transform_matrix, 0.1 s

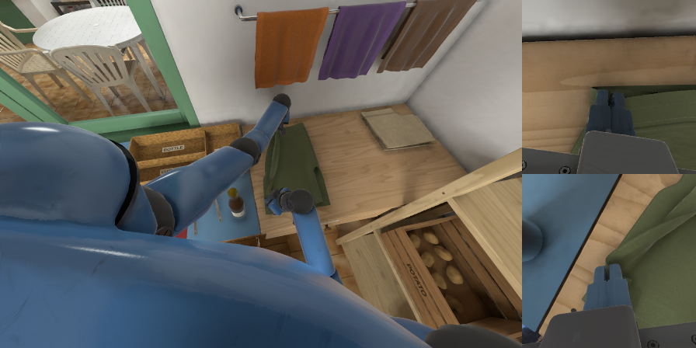R 356 95 846, 18 48 -86, 94 -33 1, 3. L 777 206 839, 35 13 -93, 34 -94 0, 5. Base. Head 22 60. Camera 93 25 1537, 46 19 -87, 37 -93 0
right matrix: 0.285 0.942 0.175 0.356 0.813 -0.335 0.477 0.095 0.508 0.006 -0.861 0.846; gripper: 0.003
left matrix: 0.873 0.342 0.348 0.777 0.317 -0.940 0.127 0.206 0.370 -0.001 -0.929 0.839; gripper: 0.005
base: 0.000 0.000 0.000
head: 0.383 1.046

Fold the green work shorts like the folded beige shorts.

right matrix: 0.275 0.948 0.160 0.353 0.819 -0.318 0.477 0.096 0.503 0.000 -0.864 0.842; gripper: 0.002
left matrix: 0.873 0.333 0.356 0.779 0.308 -0.943 0.127 0.206 0.378 -0.001 -0.926 0.840; gripper: 0.002
head: 0.382 1.044
